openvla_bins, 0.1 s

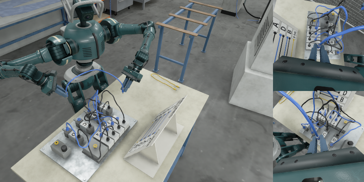R -384 15 1086, 59 51 63, 21 65 -73, 11. L -70 -11 1148, -48 87 13, -75 -48 46, 11. Base. Camera 1038, 6 -75 -66

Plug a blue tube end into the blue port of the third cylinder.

133 144 143 128 129 127 0 122 147 139 128 128 128 1 128 128 128
